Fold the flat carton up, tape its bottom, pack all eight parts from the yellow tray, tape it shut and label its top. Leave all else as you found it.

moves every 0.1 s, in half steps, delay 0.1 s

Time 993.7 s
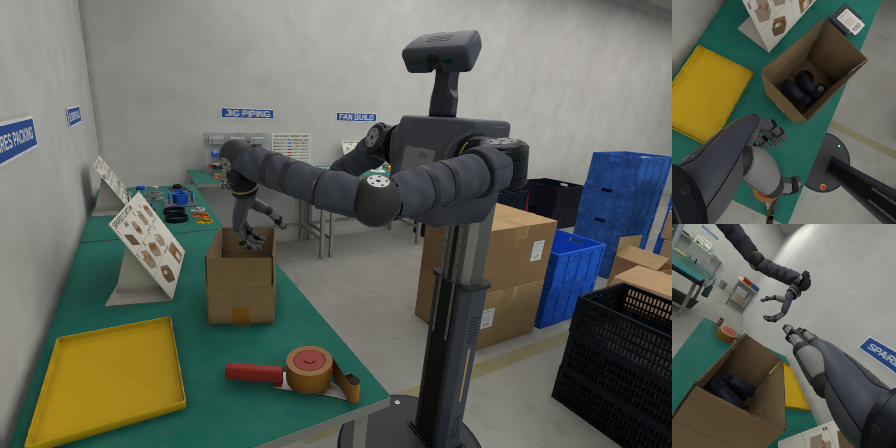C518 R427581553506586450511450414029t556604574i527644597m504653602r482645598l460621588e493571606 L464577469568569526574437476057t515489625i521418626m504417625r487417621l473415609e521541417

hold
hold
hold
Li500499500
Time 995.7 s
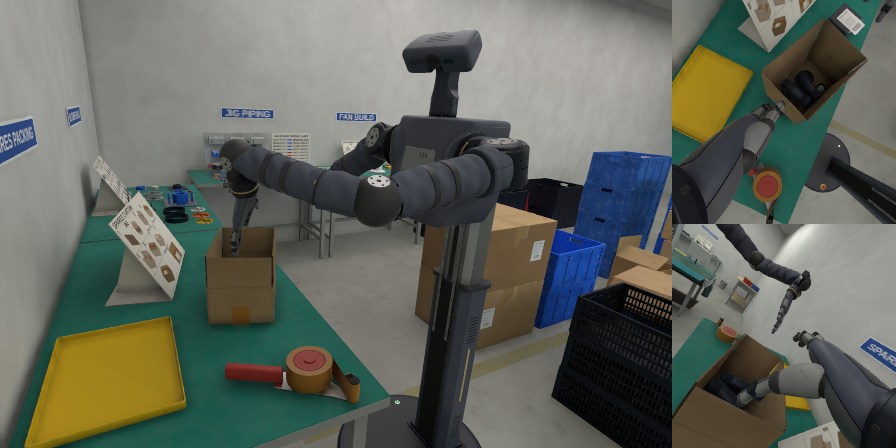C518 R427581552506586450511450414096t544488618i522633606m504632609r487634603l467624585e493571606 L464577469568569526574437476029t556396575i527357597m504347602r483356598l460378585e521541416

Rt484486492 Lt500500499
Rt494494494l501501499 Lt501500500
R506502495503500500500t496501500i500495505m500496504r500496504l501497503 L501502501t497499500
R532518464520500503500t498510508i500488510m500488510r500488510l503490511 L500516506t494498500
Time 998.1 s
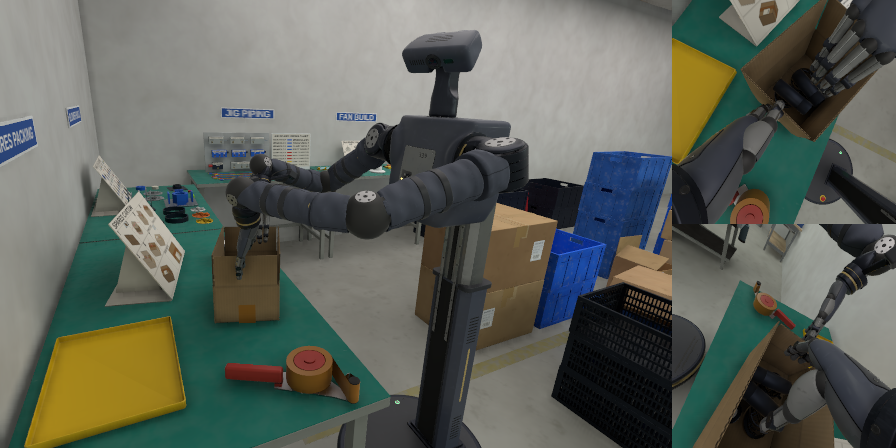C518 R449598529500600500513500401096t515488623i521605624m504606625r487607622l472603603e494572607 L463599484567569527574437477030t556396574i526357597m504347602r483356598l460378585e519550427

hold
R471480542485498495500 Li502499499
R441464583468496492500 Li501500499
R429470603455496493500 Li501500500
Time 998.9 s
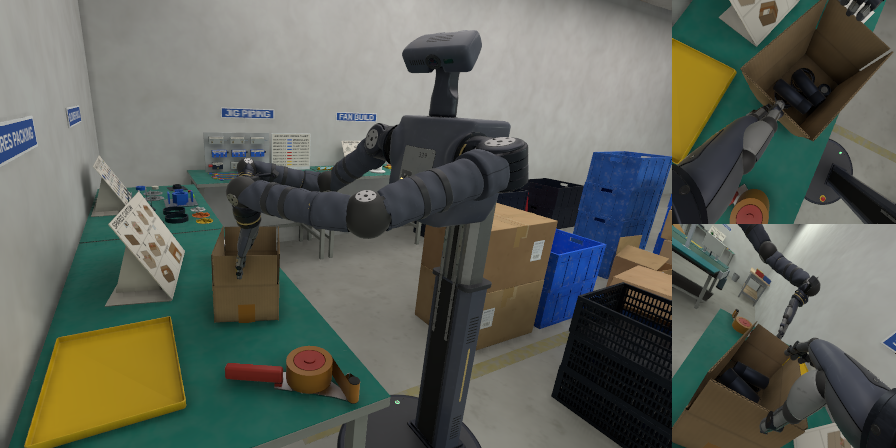C518 R431594552508589456514455412096t515488623i521605624m504606625r487607622l472603603e496572608 L463599484567569527574437477030t556396574i527356596m504347602r483356598l460378585e519550427

R501546469 L503500500500500500500i501500499
R510530452500500500500 L512500513500498500500
R510510449 L519500526500496500500i500501500
R507504452 L517504536e500502503
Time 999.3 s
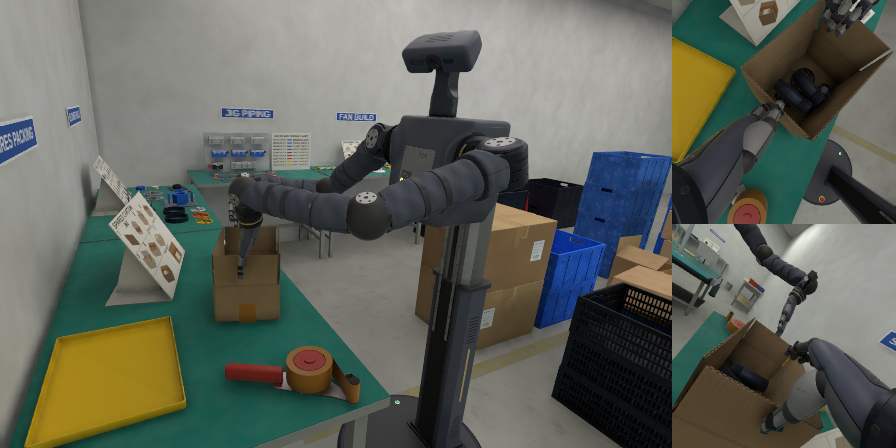C518 R431601546508587451514450415096t515487623i521605624m504606625r487607622l472603603e496578603 L464599486567569527574437478030t556396574i526356595m504347602r483356598l460378585e519551426

R508510454 L510508540501498499500i502500501e494490508
R508518454t500505502 L504510545i504501502e488482517
R508524454500500500500t500507503 L500516547i505502502e487486526
R507532458504500502500t500509503 L500518544i505504504e488496531
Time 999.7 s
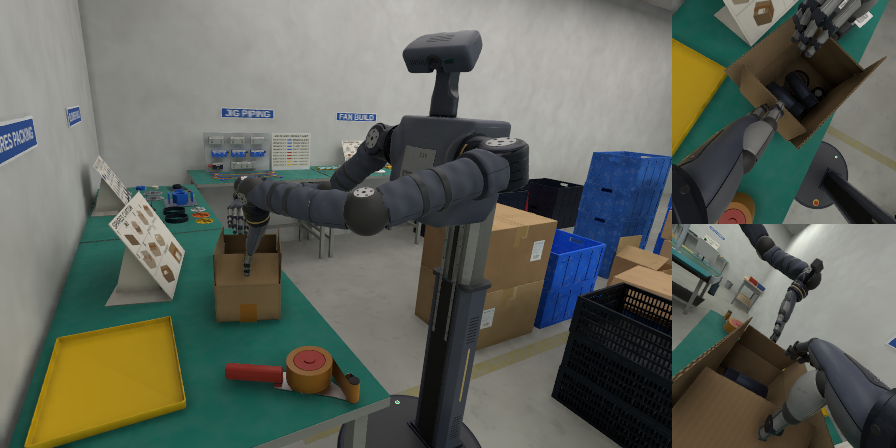C518 R432604536508587451514451414096t515482621i521605624m504606625r487607622l472603603e496581600 L466601494566569529575437480031t556396574i523354594m504347602r483356598l460378585e518549427

R507538463508500500500t500510504 L503520541i506504504
R505540468513500502500t499511504 L503522533i505502502
R504542469514500503500t500512504 L505524526i501500501m504501501
R504546472520500503500t500512504 L505526517i498499500m508501502
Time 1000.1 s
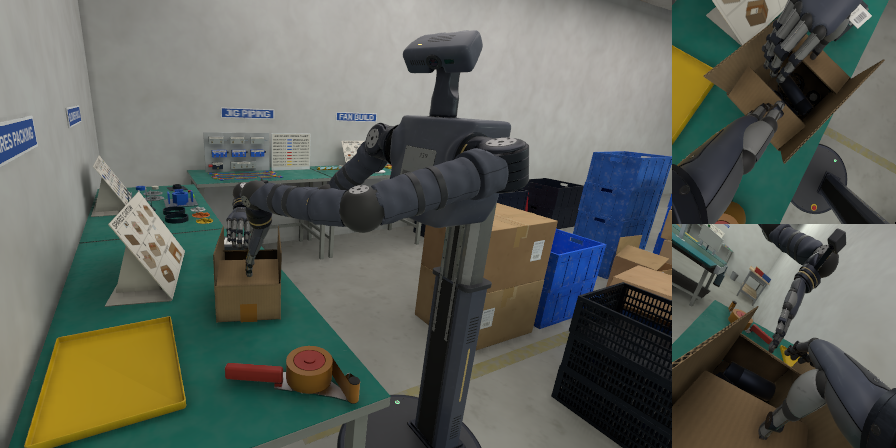C518 R433612529506591460515459410096t515485622i521605624m504606625r487607622l472603603e496583597 L466605501565570529575437481030t556396574i529358597m498345600r483356598l460378585e517549433

R503548477525500504500t500510503 L505528511m506502503
R501544480528500504500t500508502 L504522504m506502503
R498538483531500504500 L504516499m507504505
R493530484534500507500t500503501 L504510493
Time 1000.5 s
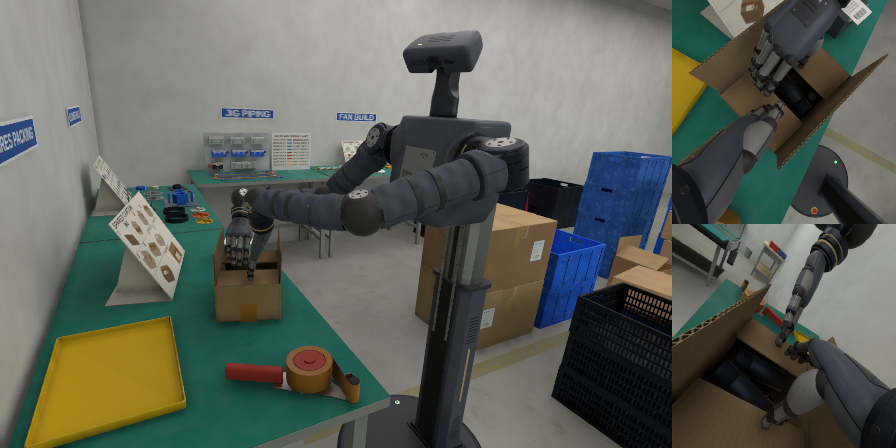C518 R434621525504598480516479403096t515493625i521605624m504606625r487607622l472603603e494583594 L466609502565570529576438480031t556396574i527357597m503344599r483356598l460378585e517552434

R490524487535500508500t500501500 L503496492m505505506
R493516493521500505500t499499500 L500454494m500503503
R496508498507500502500t499497499 L497412500500502500500m497499499
Rt498497499 L498416504498500507500m496498498
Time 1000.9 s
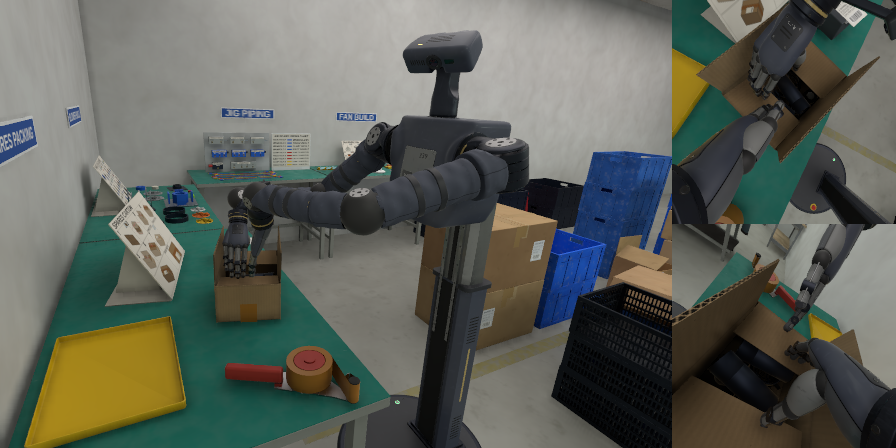C518 R433625523500600500516500401096t517494625i521605624m505606625r487607622l472603603e490581591 L467602501566569529575437479029t556396574i527357597m508349604r483355597l460378585e517550433

Rt498496498m498500500 L500444508495498515500e498460477
Rt498495498 L503492509489498532500e507480469
Rt498495498 L508534509484498548500e517508462
L519548512484496553500e519516462
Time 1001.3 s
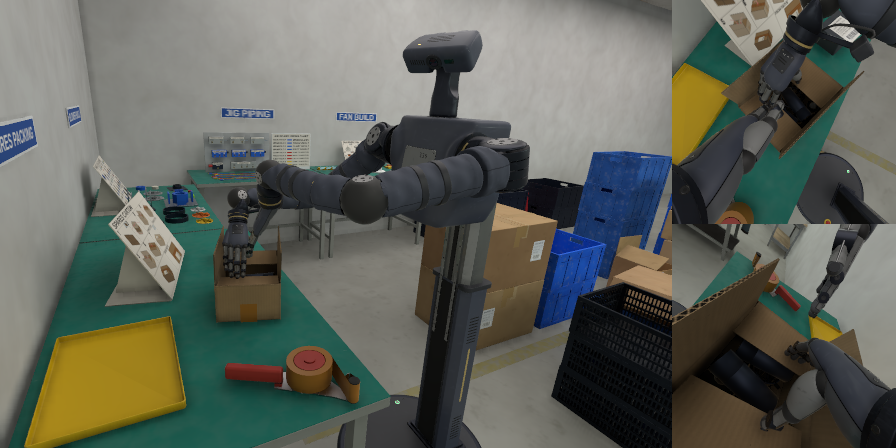C518 R432625523500600500516500401096t515490623i521605624m504606625r487607622l472603603e490581591 L467595503551583524586452484030t556396574i527357597m504347602r483355597l460378585e517543427

L528546512486494555500
Rm499500501 L534542512486492555500
Rt499500500 L538538514486490555500
Rt500501500 L536534515486490555500
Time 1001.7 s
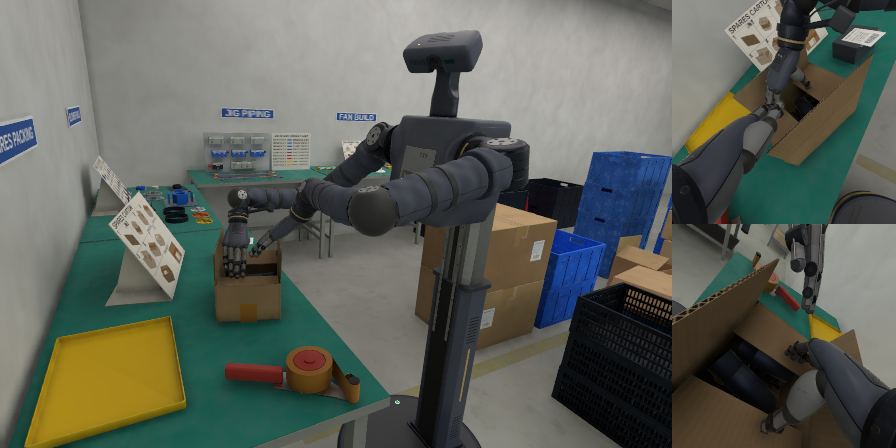C518 R432625523500600500516500401096t515489623i521605624m504606625r487607622l472603603e490581591 L472606505511598515599490492030t556396574i527357597m504347602r483355598l460378585e521547420

Rt500503500 L534532515484488553500
Rt500504501m499500500 L529530516484486553500
L522526515484486550500e513572546
L511516509491490531500e515556530
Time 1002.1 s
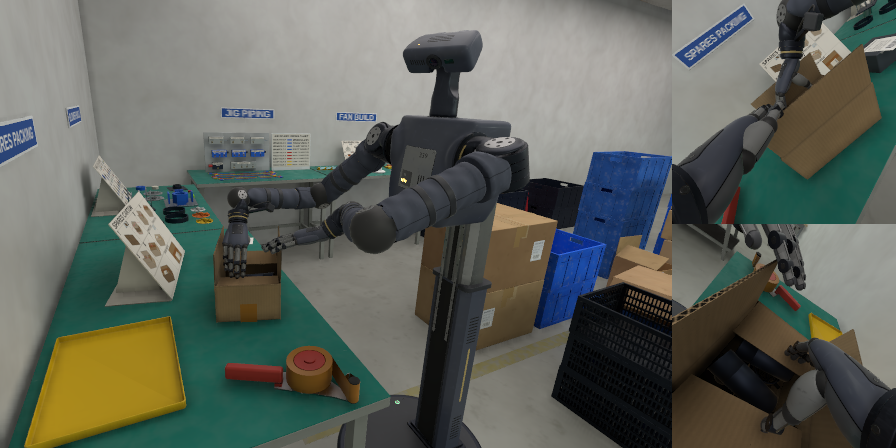C518 R432625524500600500516500401096t515490623i521605624m504607626r487607622l472603603e490581591 L478612508469595503595531500030t556396574i527357597m504347602r483355598l460378585e522557425

hold
L497502497
hold
Rt500501500i500502500m500500499r500501499l500502499 L497504500
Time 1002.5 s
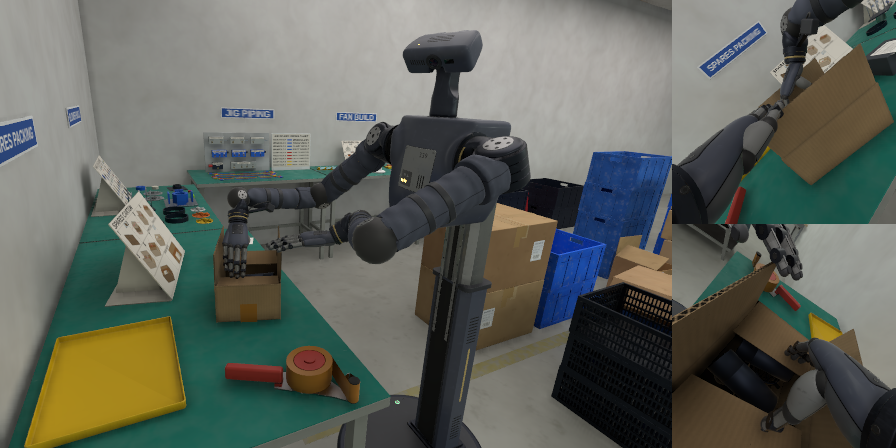C518 R432625524500600500516500401096t515490623i521605624m504606625r487607622l472603603e490581591 L479613508461592499592539502030t556396574i527357597m504347602r483355598l460378585e524564429

Rt500499500i500503499m500502498r500503498l500504497 L490520504499498501500e511524509
Rt501499500m500503498 L480536508e521544513
L463534502500498500500e528548509
Rt501499500m500504500 L449528493e530544505
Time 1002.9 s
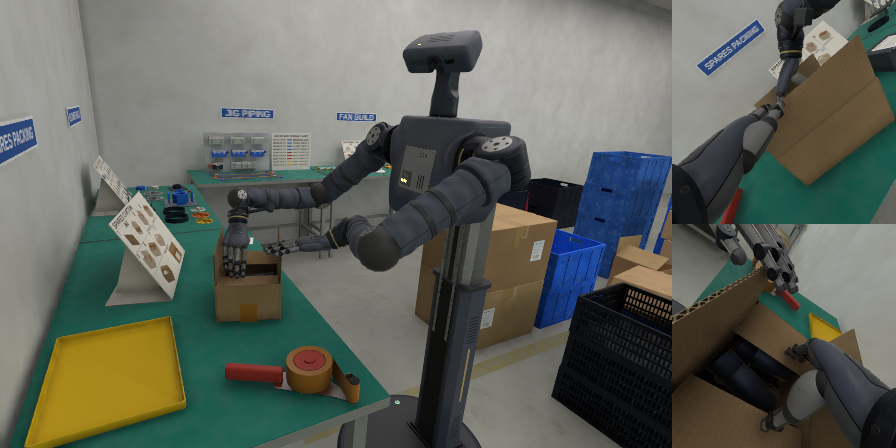C518 R432625523499600500516500401096t515490623i521605624m504607623r487610620l473604602e490581591 L475618510460592498592540503030t556396574i526356596m504347602r483355598l460378585e526569431

Rl499502499 L448536489m500500499e525536504
R499498501 L454542489e521532508
R499456501l499503498 L471540492i501504505m500501501e518526508
R497408503m500502500 L486532494i501505506m500501502e515520505
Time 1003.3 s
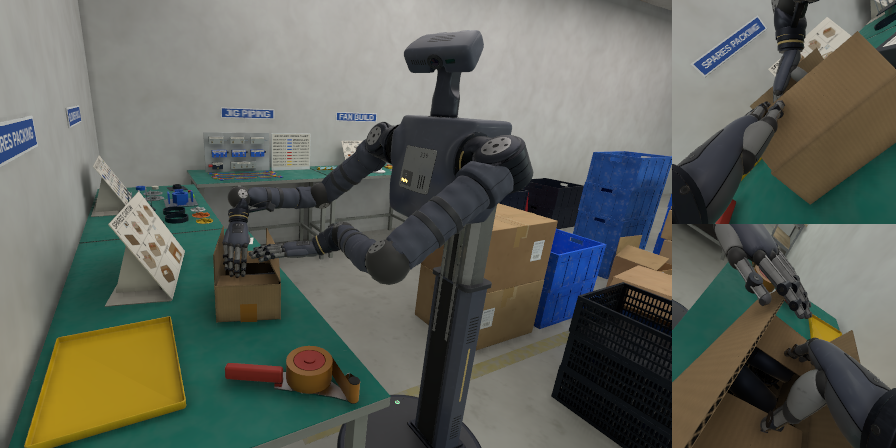C518 R433623523499600500516500401096t515490623i520604625m504610624r487610620l472606601e489581591 L465622508458591498591542504032t556396574i526352591m504346601r483354596l460378585e532577432

R497388506t501499500m500501500 L494528497i501507509m500500501
R497392514t500497499m500499500 L497532497i501507509m500502503r499502503
R490420548t499496499 L490548495i501508509m500504505e519528512
R482450583 L482568495i501509510r499503504e538546522
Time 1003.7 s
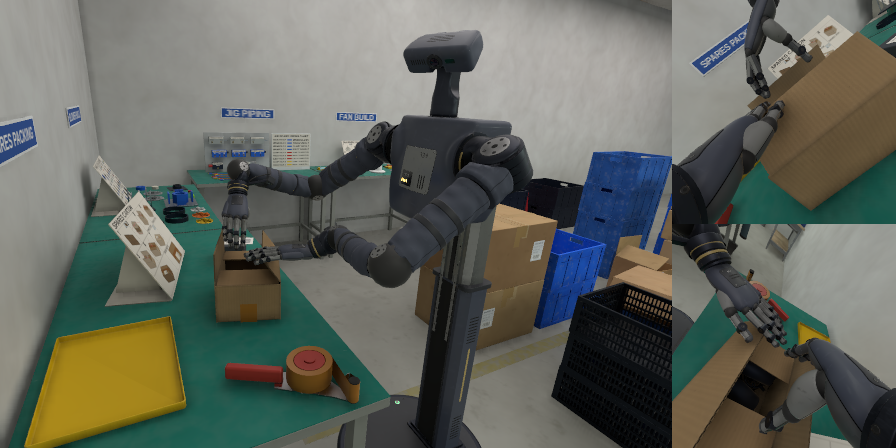C518 R432602525499600500516500401096t516488623i520604625m504611624r487610620l472605602e485574594 L463624507458591498590542504034t556396574i527353591m504343598r483353595l460378585e533579433

R480470604m500499500 L483582497i501507508m500505506r500504505e544552530
R480476604 L487572498t503501501i501505506e540546531
R490486565 L496546498t502501502m500500499r501500500e525528521
R497496520 L501512499t500501503m500499498r500499499
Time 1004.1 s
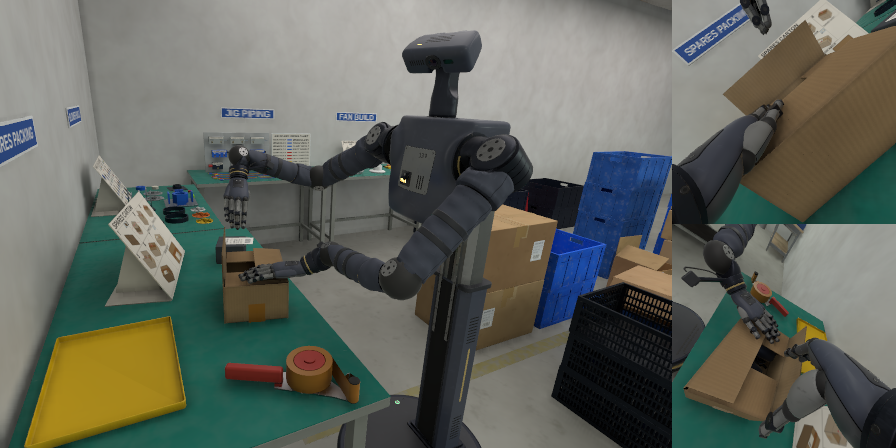C518 R428593548499600499516500401096t515485622i520604625m504609624r487610620l472605602e487567604 L458638507460592499592540504027t555395573i527359600m504348604r482356599l460378585e541589439

L504464499m500499499r500499499
L507418499t501502503i500501502e485480478
L507394499t501501501i500500501e477472478
L507396502i499501502e474472484
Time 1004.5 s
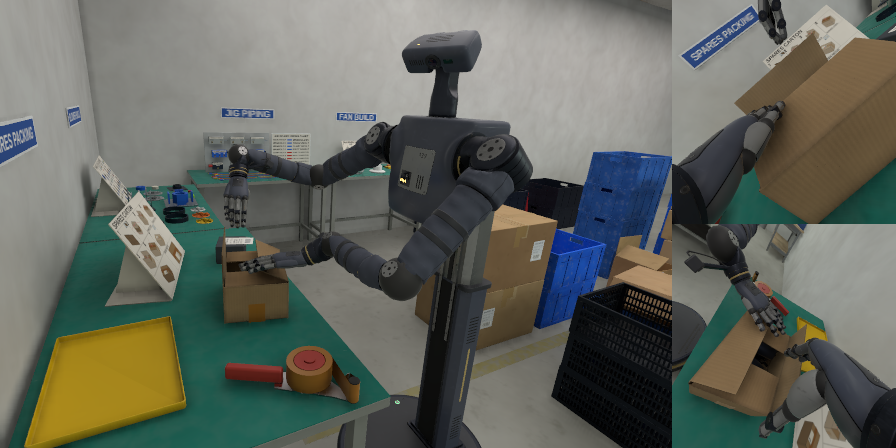C518 R428593548500600500516500401096t515485622i520604625m504609624r487610620l472605602e488566605 L459627506460592499592540504029t556397575i528360601m504347602r482355598l460378585e541589437

L503436500t501500499i499498497
L500478500
Lt499499499i500497496
hold
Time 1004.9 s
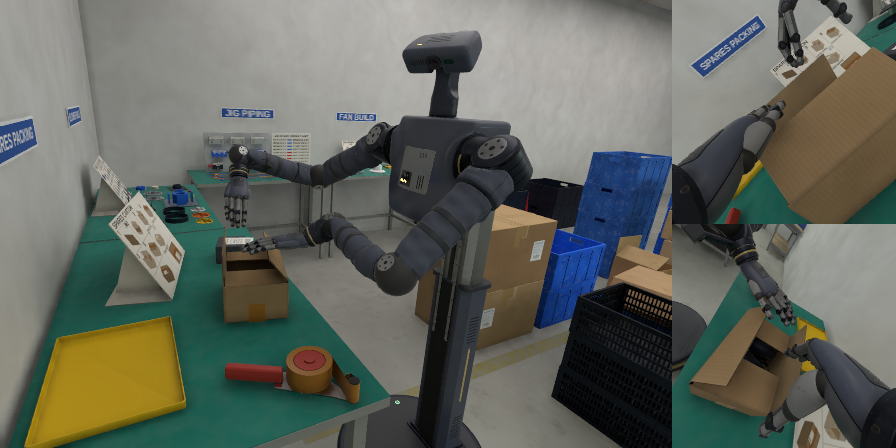C518 R428593548500600500516500401096t515485622i520604625m504609624r487610620l472605602e487566605 L460615507461592498592539504029t557397575i527358599m504347602r482355597l460378585e538585435

L500498500i500499499
L500482500i500499499
L500466500
L501474501
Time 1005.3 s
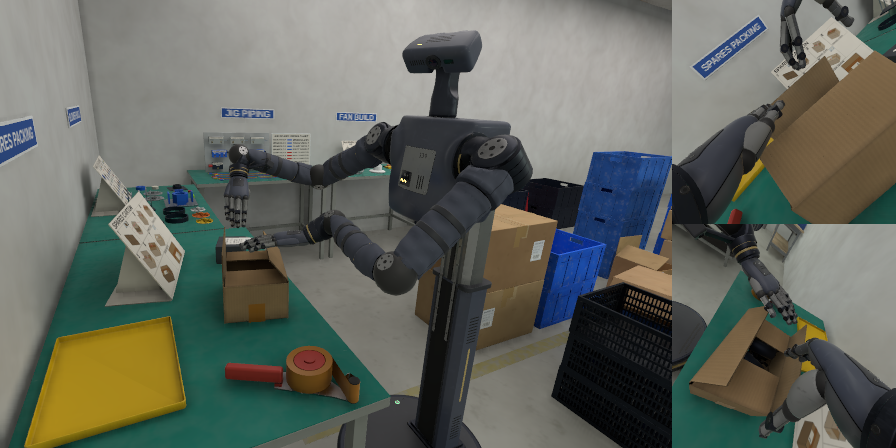C518 R428593548500600500516500401096t515485622i520604625m504609624r487610620l472605602e487566605 L460613507461592498592539504029t556396574i527357597m504347602r482355597l460378585e537584435

hold
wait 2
Lt504502501i500501501
Lt523521509i498504504m500503502r501501501
Lt529553525i496508507m500510505r502502501l502499500
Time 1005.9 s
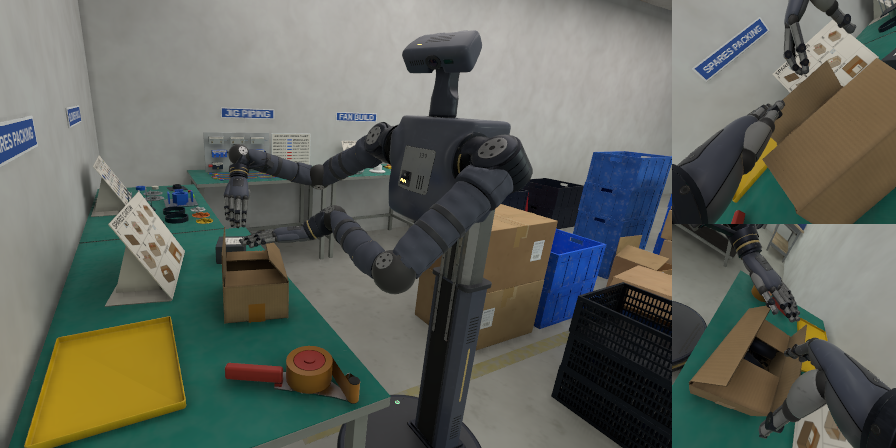C518 R428593548500600500516500401096t515485622i520604625m504609624r487610620l472605602e487566605 L460611507461592498592539504029t556396574i527357597m504347602r482355597l460378585e536584435

Lt509584536i495510507m500515505r503508505l505499499
Lt466599531i496509506m500514502r504508504l508498499
Lt432588508m500512500r503510504l507499499
Lt445555493
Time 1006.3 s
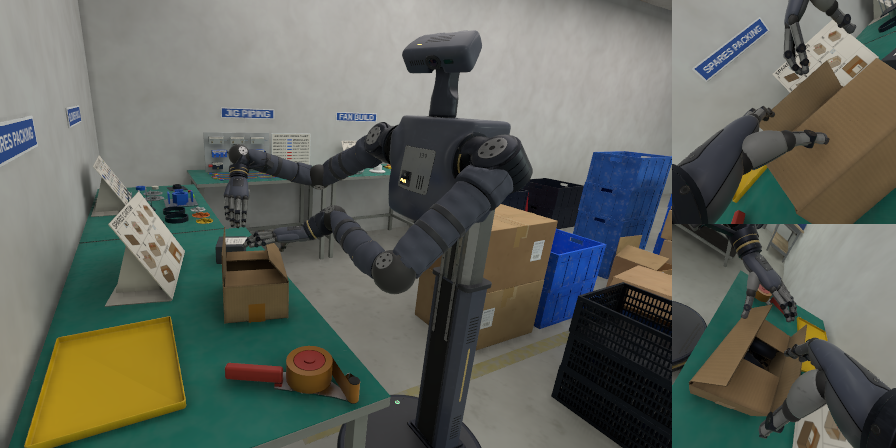C518 R428593548500600500516500401096t515485622i520604625m504609624r487610620l472605602e487566605 L460611507461592498592539504085t580464608i522367605m504361608r485361602l464377585e536584435

Lt470525488
Lt493509494
Lt501503497
R500498486 L500500489497504497500t498496503i500506505m499506505r500507505l502504505
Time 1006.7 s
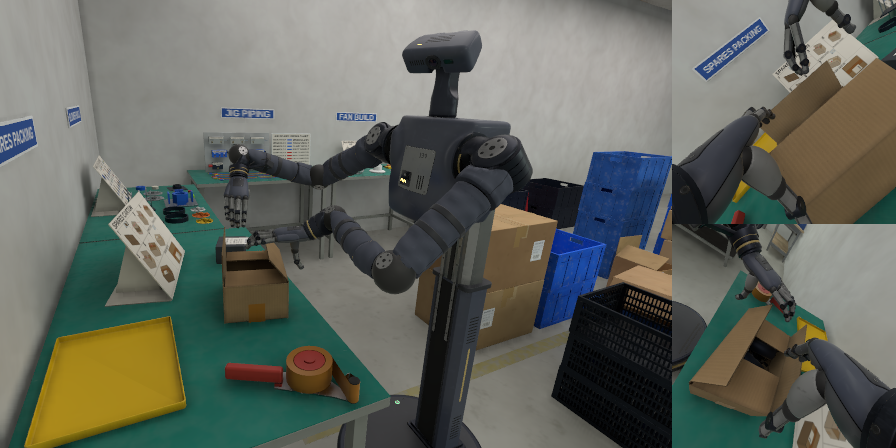C518 R428593548500600500516500401096t515485622i520604625m504609624r487610620l472605602e487566605 L460611507461592498592539503096t517535609i521370607m505370608r487369605l469375584e536584435

R499494443500494497500 L504498460489522486500t498489508m499510509r500511509l503508509
R498492405499490493500 L508496432484536477500i500506505m500507506r500505504l502505506e495448411
R499494388499490493500 L511496415484542474500t499498502i500506505m500505504r500505504l501504504e499434400
R503496387496490493500 L517500413485544473500t499501500i500505504e507430403
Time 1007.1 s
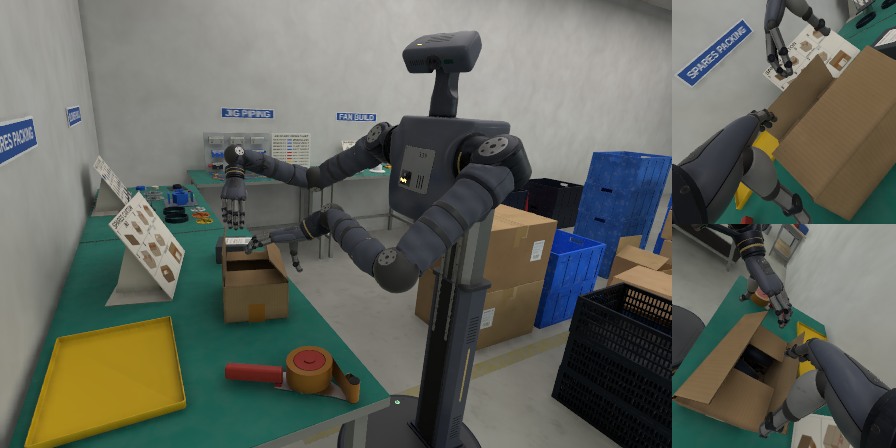C518 R428592537503600499520499402096t515485622i520604625m504609624r487610620l472605602e482568597 L461610499469595496594530487096t516528614i521376612m504378615r487377611l471382591e536578424

R509498393493490496500 L524502414485544473500t500501499
R514500399490488495500 L527504414488546473500t500498501
R518506400489488494500 L532508412491546473500t500499500i500502501m500501501
R523510396487490495500 L535514406494544476500t500501499i501500500m500500501
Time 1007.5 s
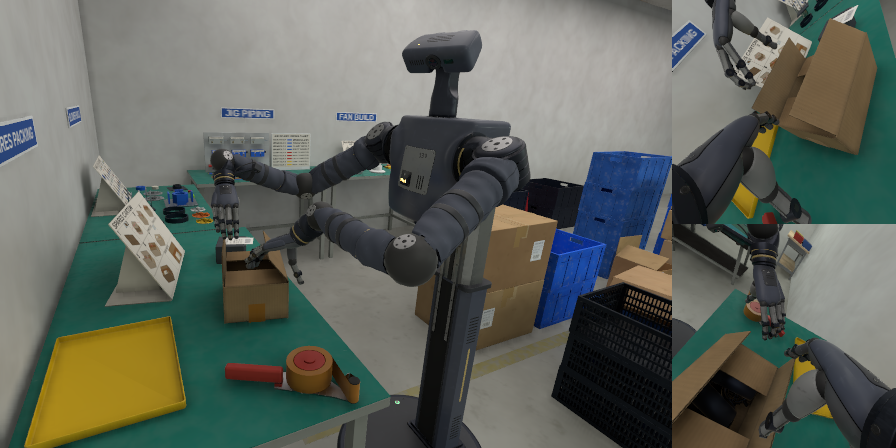C518 R430592513508600495528493404096t515485622i520604625m504609624r487610620l472605602e475571580 L467611480487599493588508453096t515527614i521381616m504380617r487380613l472383593e539563404

R528516396487490495500 L538520403498544477500t500499501i500500499m501500500
R534522402486490497500 L542524405501546480500i500499499m500500499
R541526409486494500500 L549530409503544486500
R546532415486496500500 L553538414505542490500
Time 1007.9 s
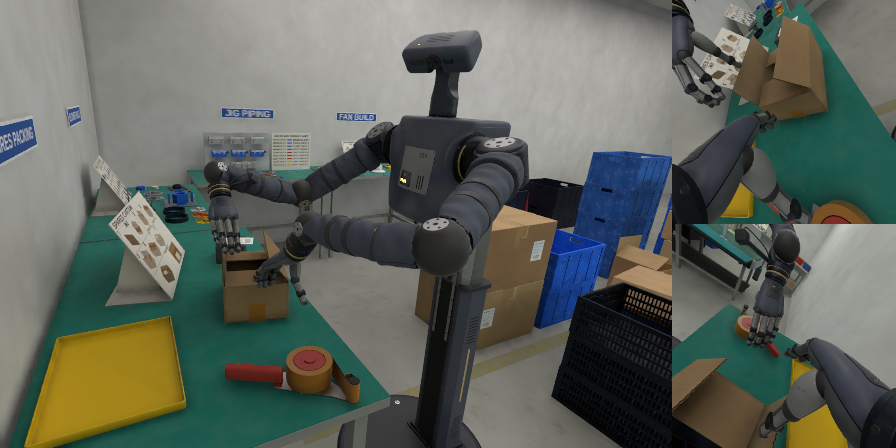C518 R436595489512598487536483408096t515485622i520604625m504609624r487610620l472605602e475575566 L476615459501600491566493426096t515526615i521381616m504381617r487380613l472383593e548552391

R552538418484496501500 L556546417506542495500
R556544422486498502500 L556552422507542499500
R560548427487502504500 L557560429510540502500
R554546441489502505500 L550556442510534505500
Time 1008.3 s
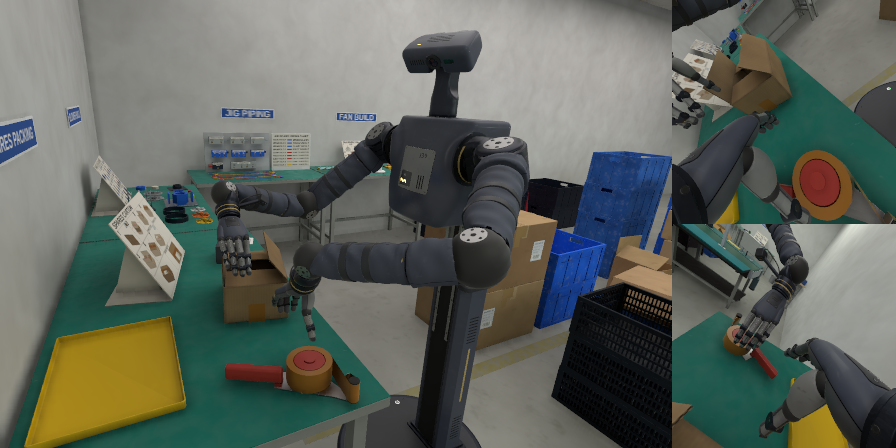C518 R446603473512597478538475411096t515485622i520604625m504609624r487610620l472605602e480583557 L486623443503600495543494410096t515526615i521380615m504381617r487380613l472383593e561555385

R532526470 L529532470507520504500
L507510493501506501500
L499500501
R497500503
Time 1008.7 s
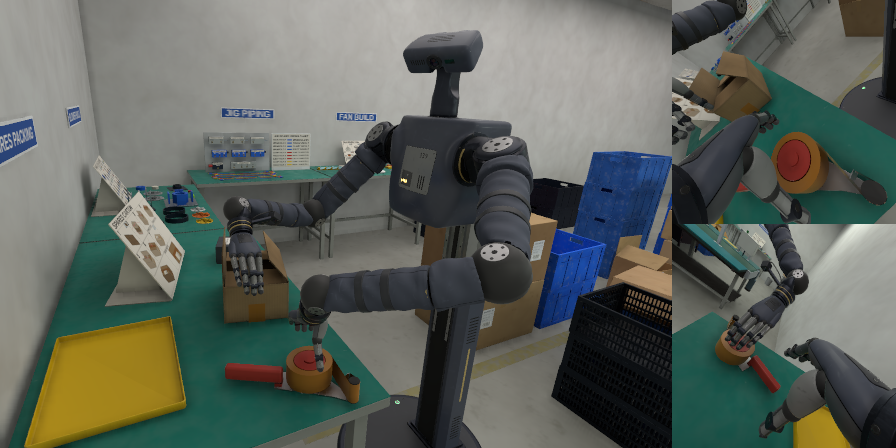C518 R455610462510596472538471412096t515485622i520604625m504609624r487610620l472605602e485588555 L495632433500600501524501403096t515526615i521380615m504381617r487380613l472383593e567559384

R500500500
hold
R503498497 L501500499
L501502499e499494499
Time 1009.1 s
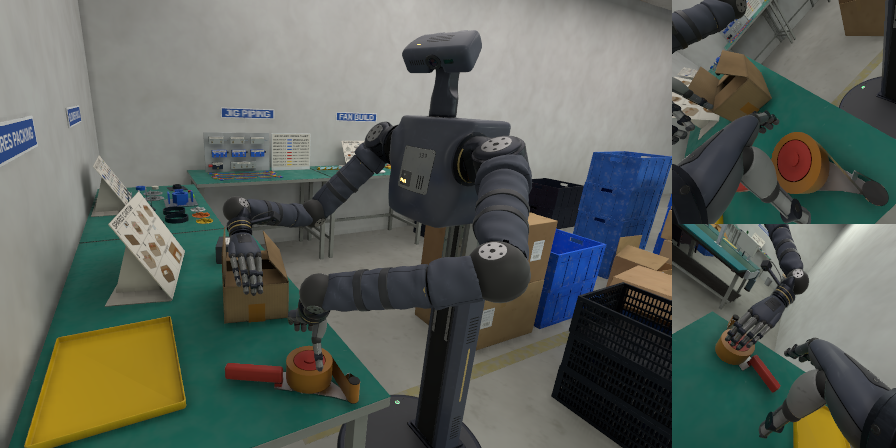C518 R454610462510596472538470412096t515485622i520604625m504609624r487610620l472605602e485588555 L495632433500600500524500403096t515526615i521380615m504381617r487380613l472383593e567559384

hold
hold
hold
L499522501
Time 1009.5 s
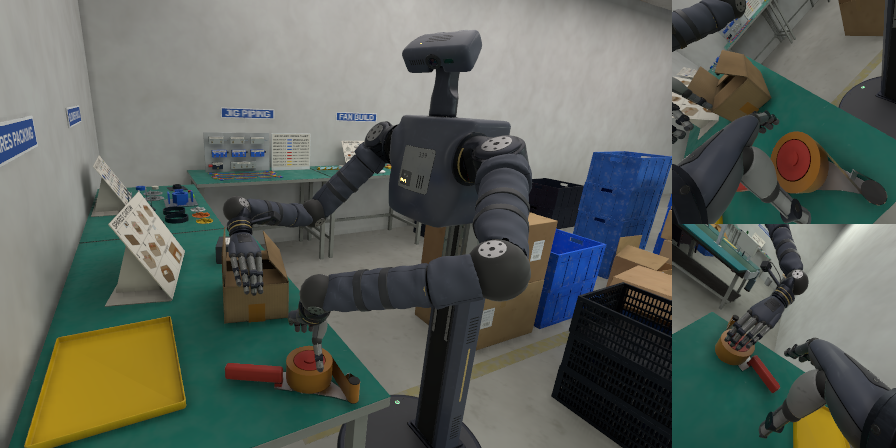C518 R455610462510596472538470412096t515485622i520604625m504609624r487610620l472605602e486588555 L495633433500600500524500403096t515526615i521380615m504381617r487380613l472383593e567558384

L497542503
L499548501
L499542501
L501540501
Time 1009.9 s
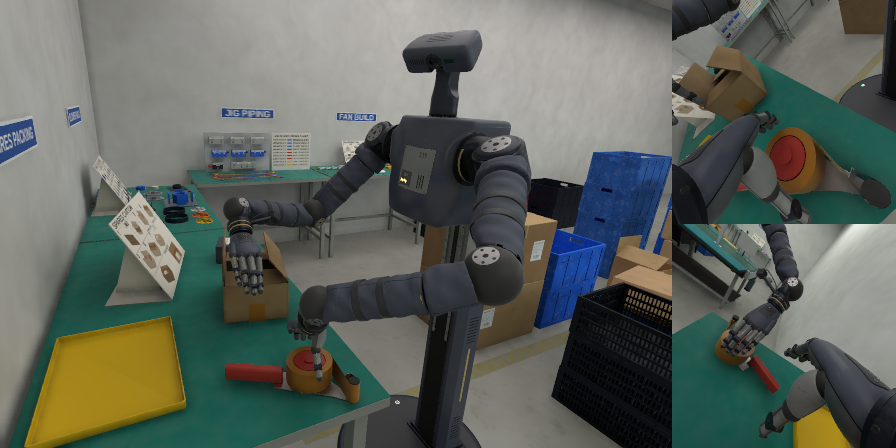C518 R455610462510596472538470412096t515485622i520604625m504609624r487610620l472605602e486588555 L494640433500600500524500403096t515526615i521380615m504381617r487380613l472383593e566562386

L500536500
L500524500
hold
hold
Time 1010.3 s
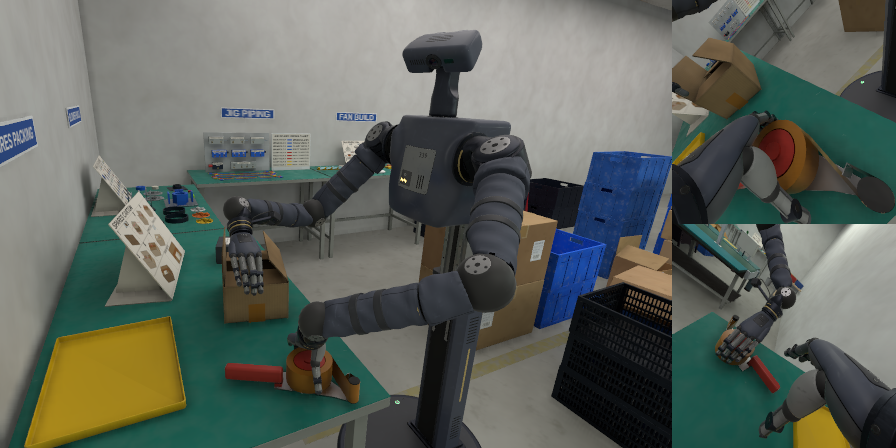C518 R455610462510596472538470412096t515485622i520604625m504609624r487610620l472605602e486588555 L494647433500600500524500403096t515526615i521380615m504381617r487380613l472383593e565566389

hold
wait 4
Lt500495502i500504503m500504503r500505503l500504504
Lt500495503
Li500505503m500504503r500504503l500505504
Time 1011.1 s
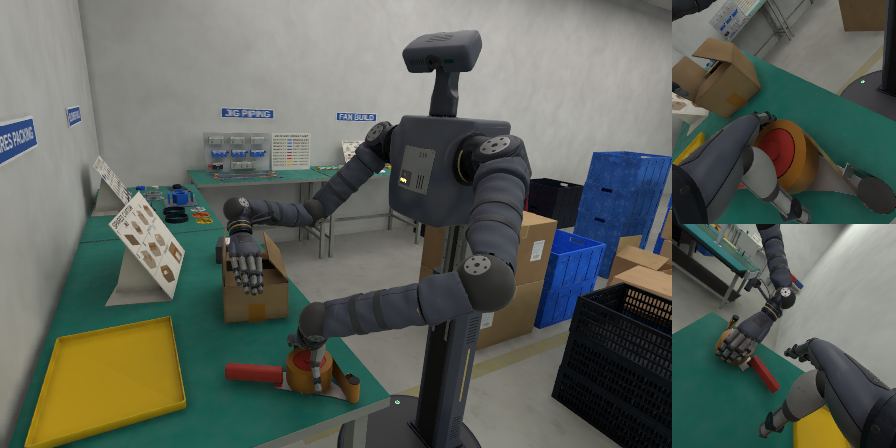C518 R455610462510596472538470412096t515485622i520604625m504609624r487610620l472605602e486588555 L494647433500600500524500403096t515523616i521382617m504383618r487383615l472385595e565566389

L500500500t500498501i500500499m500504503r500504503l500505504
Li500499499m500504503r500504503l500504503
Lt500498501m500504503r500505503l500504503
Lt500498502m500505503r500505503l500507505
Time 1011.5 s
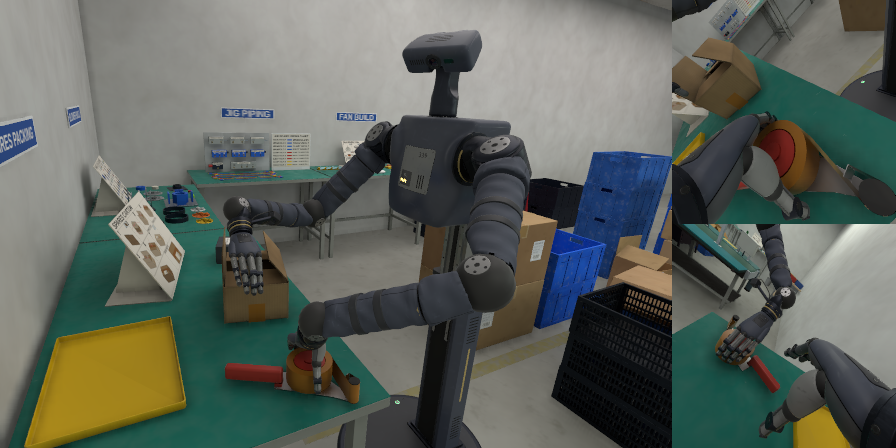C518 R455610462510596472538470412096t515485622i520604625m504609624r487610620l472605602e486588555 L494647433500600500524500403096t515520618i521382617m504387622r487388619l472391599e565566389

Lt500497502i500499500m500500499r500501500
Lt500495503m500499499
Lt500494503
Lr500499500
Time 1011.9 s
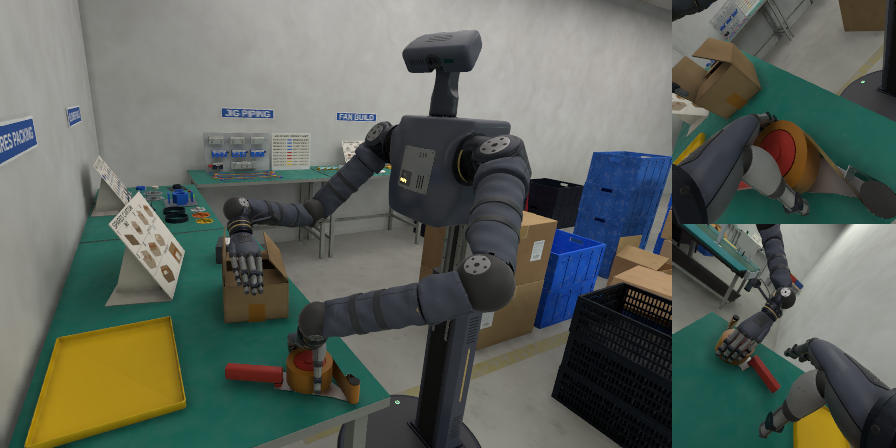C518 R455610462510596472538470412096t515485622i520604625m504609624r487610620l472605602e486588555 L494647433500600500524500403096t515516621i521381616m504388622r487390619l472398603e565566389

Lt500491502i500505502m500502500l500496497
Lt501474505i499513505m500508501r500503501
Lt501459503i499520507m500513502r501507502
Lt501457501i499521506m500515502r501509502
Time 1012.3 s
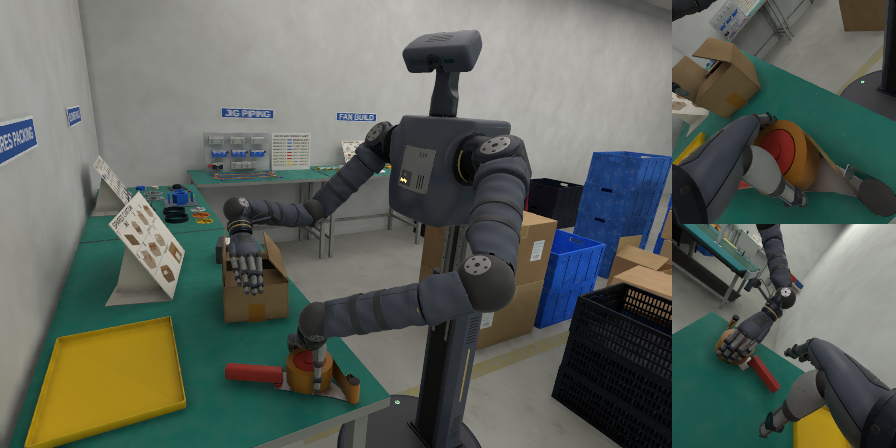C518 R455610462510596472538470412096t515485622i520604625m504609624r487610620l472605602e486588555 L494647433500600500524500403096t515507624i521386618m504388622r487390620l472394601e565566389

Lm501516503
Lm501516502
Lt500462500
Lt499462500
hold
hold
R499500501
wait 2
Lt498462500i499518505
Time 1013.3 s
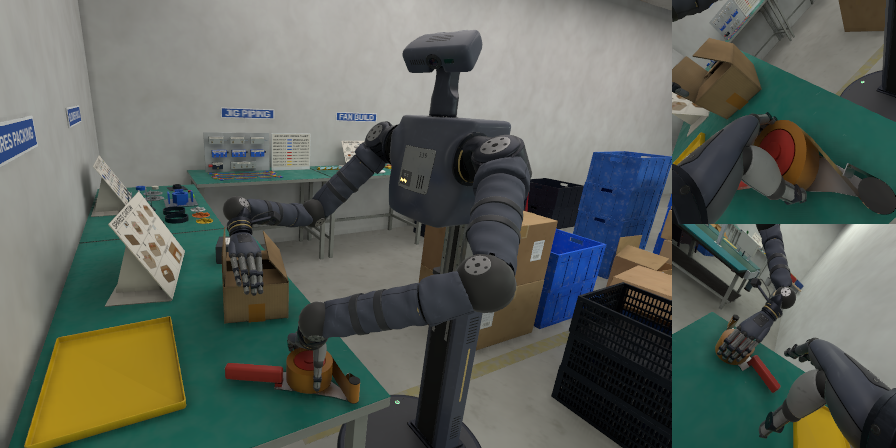C518 R455610462510596472538470412096t515485622i520604625m504609624r487610620l472605602e485588555 L494647433500600500524500403096t516505624i521388619m503389622r487391620l471394600e565566389

hold
L499496501
R501502499 L500470503500502500500e500480489
R506504492 L503440503501506501500e503466480
R524516464 L508422506503520506500
R541532436 L518418513504536510500
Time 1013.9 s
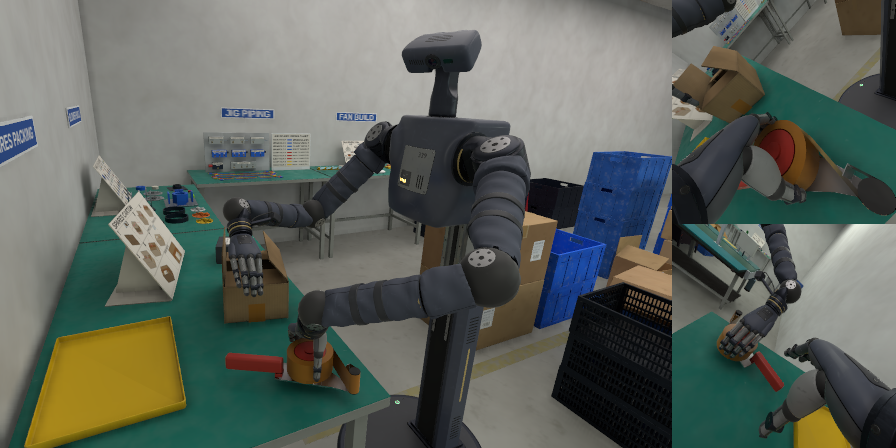C518 R455611460510596472538470412096t515485622i520604625m504609624r487610620l472605602e486588554 L495639434499600501520501402096t515505624i521388619m504389622r487391620l471394600e565562386

R553542414e518512450 L525416518505546511500
R552542412e508502454 L522422518508548512500t497462500i499517505m501517502r501508502
R531524446e502498473 L514452512507530507500
R510506485
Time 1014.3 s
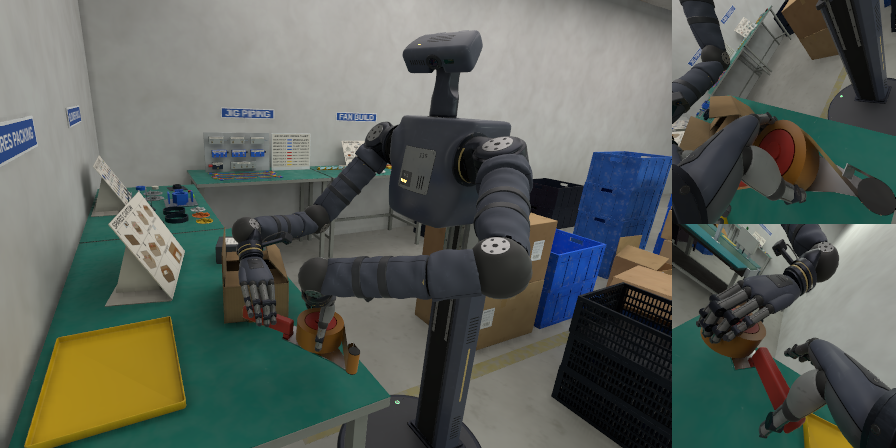C518 R466619443510596473538471412096t515485622i520604625m504609624r487610620l472605602e489590544 L499623438492599507487506401096t515505624i521388619m504389622r487391620l471394600e567556383

L500496503500502500500
R500500503
R500504500500502500500
R499522501500504503500
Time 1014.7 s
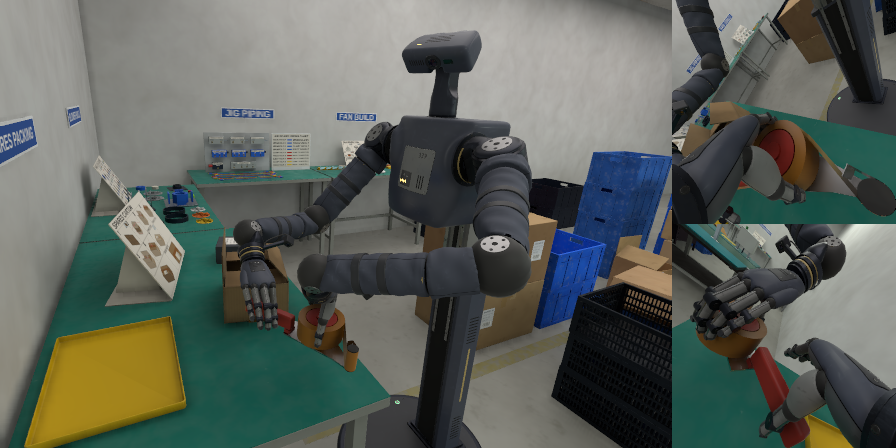C518 R466620442510596472538471412096t515485622i520604625m504609624r487610620l472605602e489590543 L499622438492599507485506401096t515505624i521388619m504389622r487391620l471394600e566556383

R497540503500504503500
R496544504
R496536501500502500500
R496532501 Lt498463500i499516505m501518502r502509503
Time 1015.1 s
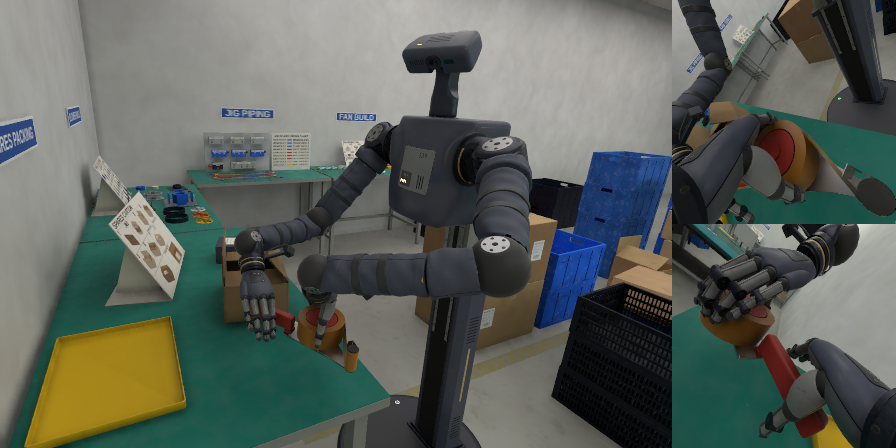C518 R465628443508596472536471411096t515485622i520604625m504609624r487610620l472605602e491591543 L499622438492599507485506401096t515505624i521388619m504389622r487391620l471394600e566556383

R497528500
R499516499
R500506500t500500499 Lr502510503
hold
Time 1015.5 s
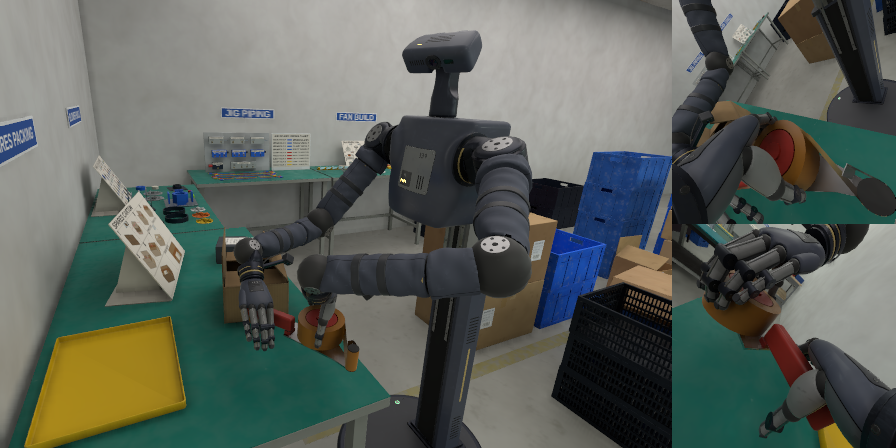C518 R465633442508596472536471411096t515485622i520604625m504609624r487610620l472605602e492592542 L499622438492599507485506401096t515505624i521388619m504389623r487391620l471394600e566556383

Rt500500499
Rl500503498
Rt517512504i501509496m500503500
Rt546537499i503523488m500511498r499507498l499503498
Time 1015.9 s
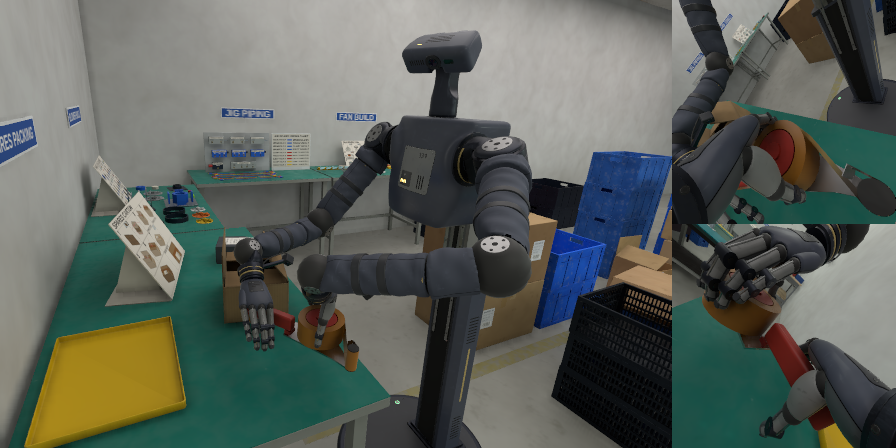C518 R465633442508596472536471411096t516486621i520604625m504609624r487610620l472607601e492592542 L499622438492599507485506401096t515505624i521388619m504389623r487391620l471394600e566556383

Rt558567482i505533479m500524493r498515494l495506495 Lr502511503
Rt538586461i505529478m500535484r496526485l491511490
Rt497581455i503516486m501529483r496526481l490513487
Rt482552468i501506493l493510490
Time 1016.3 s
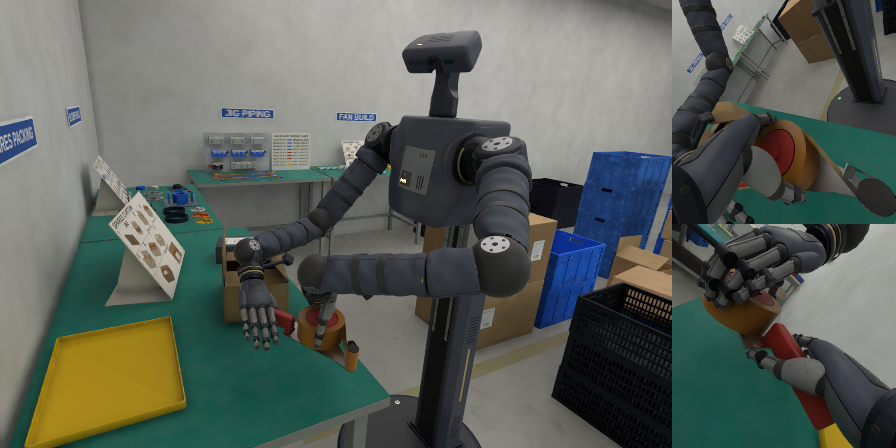C518 R464634443507596473536472411067t581558601i526637605m504643612r484632609l466614596e492592542 L499622438492599508485506401096t516505624i522388619m504390623r487391620l471394600e566556383

Rt479540476m500506494r499505495l496505494
Rt487517492i500482511m500494505r500498502l498503497 Lt499458500i499519505m499511501r500497499
Rt483500510i497434513m500447523r502471519l500494505
Rt477490518i496407481m501401501r505420514l506456516
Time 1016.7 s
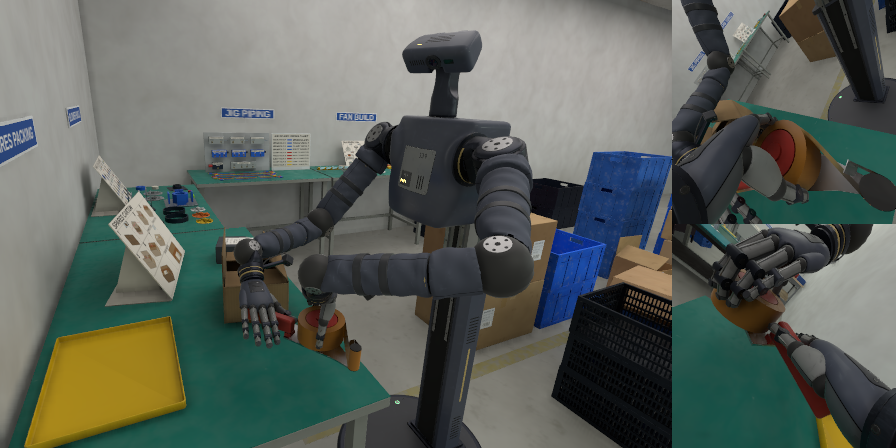C518 R465633443507596472538471412037t577590577i525635606m504650606r483642601l461620589e492592543 L499622437491599507486506401096t518506624i521389619m504390623r486393621l471394600e567556383

Rt466482519i496431448m501406457r507401472l515422495 Lt497458500i501517505r502507502
Rt465484514i499473451m500448442r505433439l516431460
Rt463499504m500487464l517469454 Lt504460500m502514501r500509503
Rt464499506i499499480m500499488l504496472 Lt507459500i497516504m501513501r500507502
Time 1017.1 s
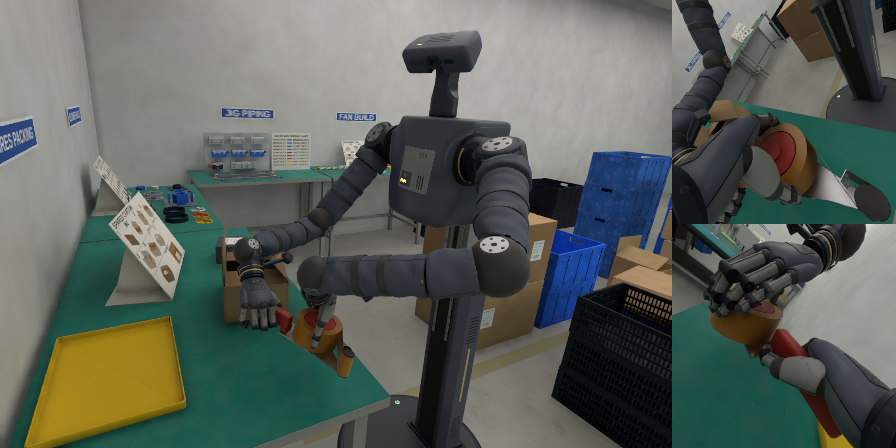C518 R466632442511595472537470412000t565565597i521542582m505540578r490536570l478538572e492592542 L499623438491599506485505401096t508505624i523391620m503389623r488390620l471394600e566556383

Rt466499506i500500479m500500489l499500490
Rt467502503i500501478m501500488r500500498l499501497
Rt466503503i500502477m501500487l500501498
Rt467503503i500503476m501501486
